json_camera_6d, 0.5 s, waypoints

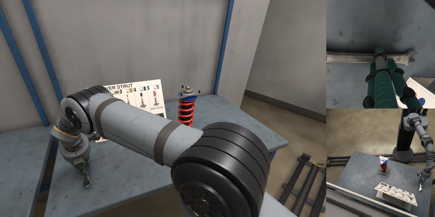R -363 253 771, -19 62 76, -98 -16 -11, 24. Base. Camera 646, 0 -86 -52
{"arm": {"position": [-0.363, 0.253, 0.771], "rotation": [-0.053, 0.767, -0.640, -0.981, -0.160, -0.111], "gripper": 0.024}, "base": [0.000, 0.000, 0.000]}

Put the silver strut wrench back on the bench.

{"arm": {"position": [-0.363, 0.260, 0.775], "rotation": [-0.053, 0.768, -0.638, -0.980, -0.161, -0.113], "gripper": 0.013}, "base": [0.000, -0.001, 0.000]}
